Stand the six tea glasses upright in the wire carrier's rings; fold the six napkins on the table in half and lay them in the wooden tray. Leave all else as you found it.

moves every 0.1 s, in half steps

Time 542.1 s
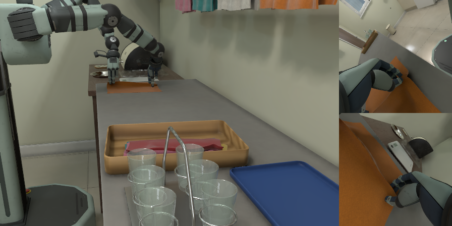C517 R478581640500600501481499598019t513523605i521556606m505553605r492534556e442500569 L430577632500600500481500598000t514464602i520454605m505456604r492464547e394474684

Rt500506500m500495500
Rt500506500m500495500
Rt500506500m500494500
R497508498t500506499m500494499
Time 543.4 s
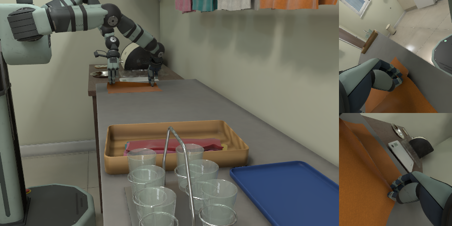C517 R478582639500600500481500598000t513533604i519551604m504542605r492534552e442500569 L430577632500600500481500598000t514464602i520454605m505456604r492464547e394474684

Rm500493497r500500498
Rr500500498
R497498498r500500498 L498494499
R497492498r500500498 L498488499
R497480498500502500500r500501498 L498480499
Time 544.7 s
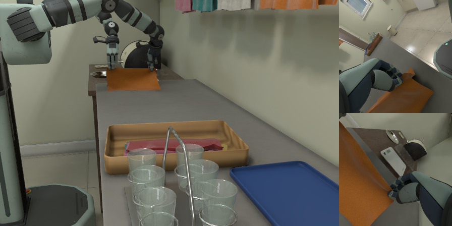C517 R478561639500600500482500598000t514534604i519551604m506542606r492536547e440486566 L430559632500600500481500598000t514464602i520454605m505456604r492464547e385463684

R497450498 L498458499
R498452499 L498456499
R498452499 L499458497
R499456497 L499462497
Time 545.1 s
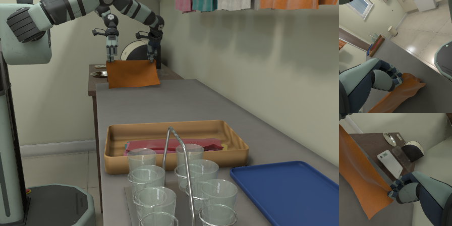C517 R478553639500600500482500598000t514534604i519551604m506542606r492536547e438481565 L431551632500600500481500598000t514464602i520454605m505456604r492464547e379459684

R498464496 L498468499502500501500
R497474498 L498476499
R498480499 L499484497
R498488499 L499490497
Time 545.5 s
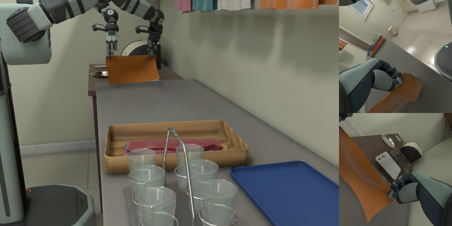C517 R478546639500600500482500598000t514534604i519551604m506542606r492536547e437478564 L431546632500600500481500598000t514464602i520454605m505456604r492464547e377457683

L498496499
hold
hold
hold
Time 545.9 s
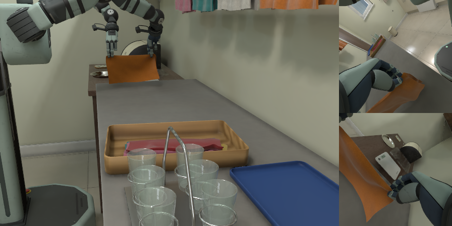C517 R478546639500600500482500598000t514534604i519551604m506542606r492536547e437478564 L431545632500600500481500598000t514464602i520454605m505456604r492464547e376456683

hold
hold
hold
hold
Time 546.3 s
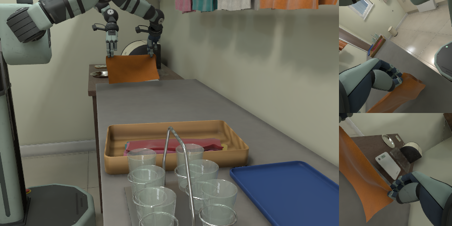C517 R478546639500600500481500598000t514534604i519551604m506542606r492536547e437478564 L431545632500600500481500598000t514464602i520454605m505456604r492464547e376456683

hold
hold
hold
hold
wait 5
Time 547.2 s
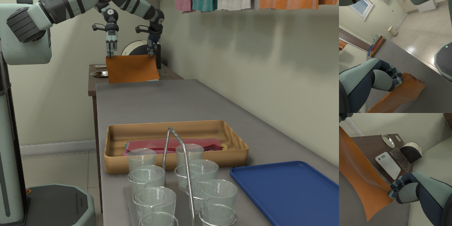C517 R478546639500600500481500598000t514534604i519551604m506542606r492536547e437478564 L431545632500600500481500598000t514464602i520454605m505456604r492464547e376456683

B500498500
B499492500
B499484500
B498476500
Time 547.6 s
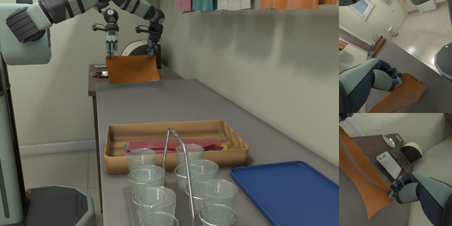C517 R478546637500600500481500598000t514534604i519551604m506542606r492536547e438478561 L431545630500600500481500598000t514464602i520454605m505456604r492464547e377456680

B498468499
R500498493 B497461499
B497456499
B496450500
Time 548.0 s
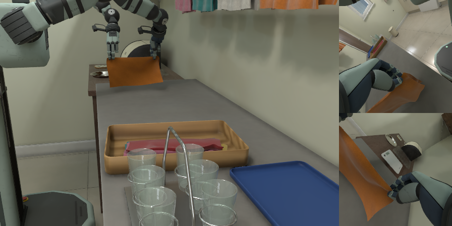C517 R483546617500600500482500598000t514534604i519551604m506542606r492536547e442478545 L436545611500600500481500598000t514464602i520454605m505456604r492464547e381456664

B496445500
B495440499
B495436498
B495433499
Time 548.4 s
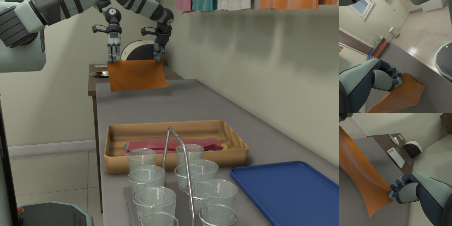C517 R488546591500600500482500598000t514534604i519551604m506542606r492536547e447478520 L441545584500600500482500598000t514464602i520454605m505456604r492464547e387456639

B495431499
B494429499
B494428499
B495427499
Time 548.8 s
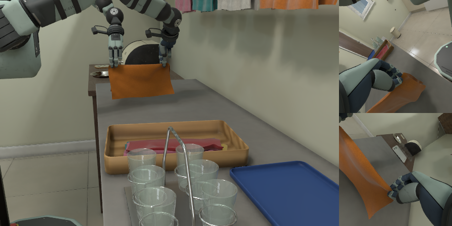C517 R495546561500600500482500598000t514534604i519551604m506542606r492536547e453478490 L448545554500600500482500598000t514464602i520454605m505456604r492464547e393456609

B495428499
B495430499
B495432499
B495435499
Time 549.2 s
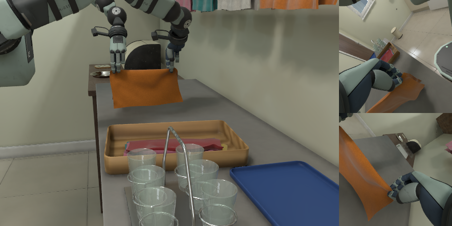C517 R501546531500600500483500598000t514534604i519551604m506542606r492536547e460478460 L454545524499600500482499598000t514464602i520454605m505456604r492464547e400456579

B495439499
B495443499
B496448499
B497454500
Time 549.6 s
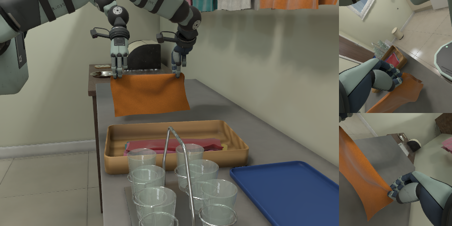C517 R506546506500600500483500599000t514534604i519551604m506542606r492536547e464478435 L459545500500600501483499598000t514464602i520454605m505456604r492464547e405456555

B497460500
B497467500
B498474499
B499481499
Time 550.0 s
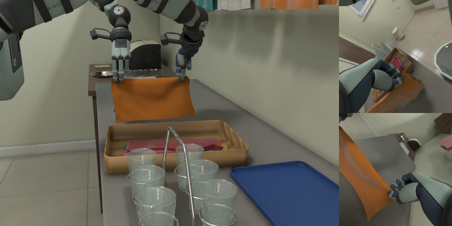C517 R509546493500600500483500599000t514534604i519551604m506542606r492536547e468478420 L462545487500600501483499598000t514464602i520454605m505456604r492464547e408456540

B499488500
hold
hold
B500500500
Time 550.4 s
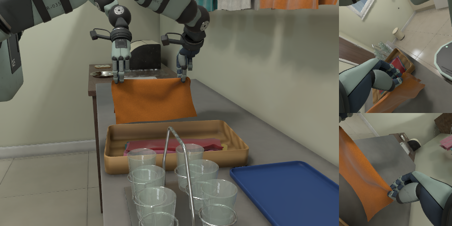C517 R509546492500600500483500599000t514534604i519551604m506542606r492536547e468478417 L462545485500600500483499598000t514464602i520454605m505456604r492464547e409456537

hold
hold
hold
R502502497 L502502497
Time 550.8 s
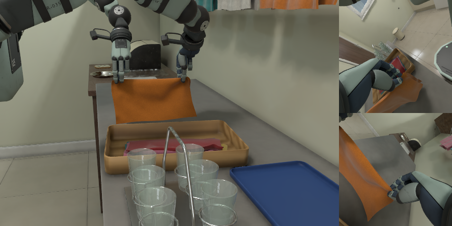C517 R510546491500600500483500599000t514534604i519551604m506542606r492536547e468478417 L462545485500600500483499598000t514464602i520454605m505456604r492464547e409456537

R507504497 L507506500
R511508497500502500500 L513510498500502500500
R516512496 L515514498
R520516494500502500500 L521516496498502499500
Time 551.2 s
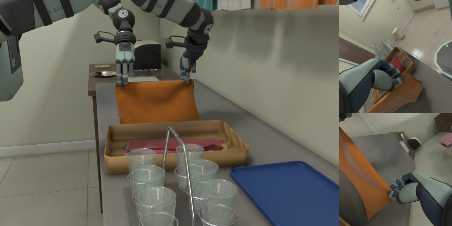C517 R512548491500600500484500599000t514534604i519551604m506542606r492536547e469481418 L465548485499600500483499599000t514464602i520454605m505456604r492464547e412458536

R524518491500502500500 L525520494498504499500
R523518488 L525520490
R521518480498502499500 L520518482
R515514472 L514514473
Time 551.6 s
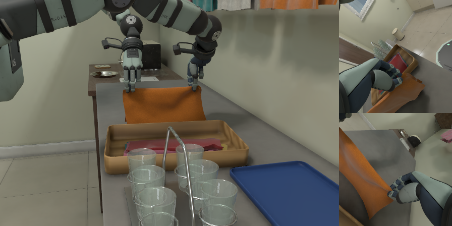C517 R518553488500600499485501599000t514534604i519551604m506542606r492536547e471486418 L471553483500600500485500599000t514464602i520454605m505456604r492464547e418461534

R506510466501502498500 L508512467501502498500
R504506463 L506508464
R502506462 L504506463498500499500
R502504462 L502506462
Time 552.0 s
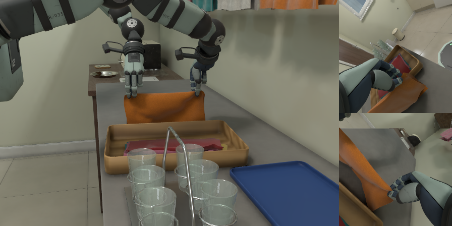C517 R520555481500600500486500599000t514534604i519551604m506542606r492536547e472485413 L473555475500600500486501599000t514464602i520454605m505456604r492464547e423463530

R502504462 L501506463
R501506463 L501504463
R501506463 L503504464
R503504464 L503506464
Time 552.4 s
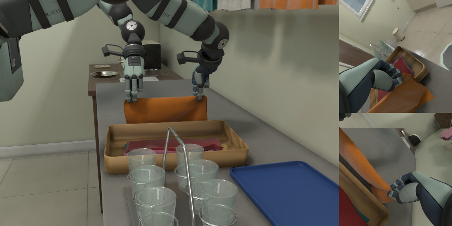C517 R521556473500600500486500599000t514534604i519551604m506542606r492536547e473483408 L474556468500600500486501599000t514464602i520454605m505456604r492464547e427464526

R503508464 L503508464
R503510464 L502512466
R502512466 L502512466
R502514466 L500514465
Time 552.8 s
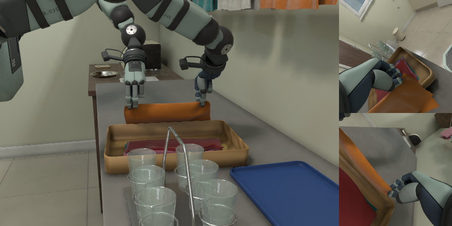C517 R522559466500600500486500599000t514534604i519551604m506542606r492536547e474482404 L475559460500600500486500599000t514464602i520454605m505456604r492464547e431466521

R499516467 L501516468
R501516468 L503514469500500500500
R504514467 L501514468
R501514468 L501514468
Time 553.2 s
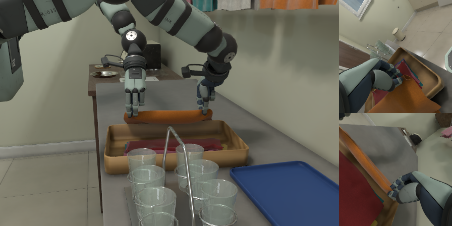C517 R523562459500600500486500599000t514534604i519551604m506542606r492536547e474483400 L476562453500600500486500599000t514464602i520454605m505456604r492464547e435468516

R501514468 L501516468
R502514466 L501516468
R501514468 L502514466
R501514468 L502514466
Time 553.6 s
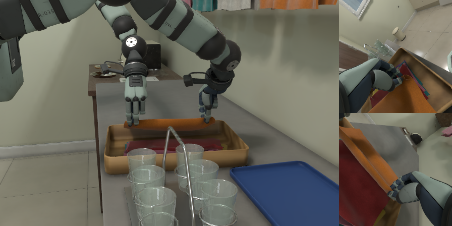C517 R524565452500600500486500599000t514534604i519551604m506542606r492536547e475484396 L477565447500600500486500599000t514464602i520454605m505456604r492464547e438471511

R501516468 L503514469
R503516469 L502516471
R502516471 L500518469
R502516471 L502516471e515526483
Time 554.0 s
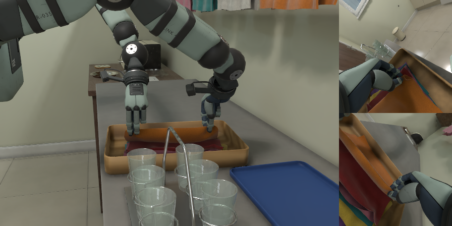C517 R525569445500600500486500599000t514534604i519551604m506542606r492536547e476486393 L478569439500600500486500599000t514464602i520454605m505456604r492464547e441475505

R500518469 L502518471
R502518471 L502518471
R502516471 L500516469
R501512472 L501512475
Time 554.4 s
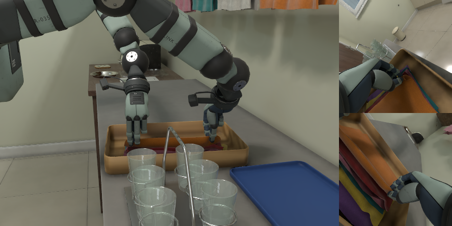C517 R526573438500600500486500599000t514534604i519551604m506542606r492536547e476488390 L479573432500600500486500599000t514464602i520454605m505456604r492464547e444479501

R499510478 L501510479
R499506486 L498508485
R499504490 L499504490
R499500495
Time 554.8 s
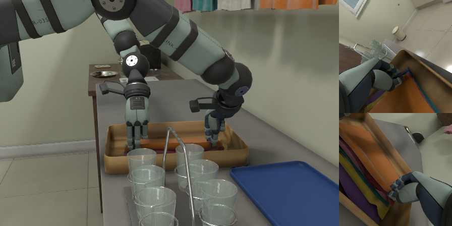C517 R526575435500600500486500599000t514534604i519551604m506542606r492536547e476490388 L479575429501600500486500599000t514464602i520454605m505456604r492464547e445481498

L498500499
hold
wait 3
R496498502 L496498502
R495498504
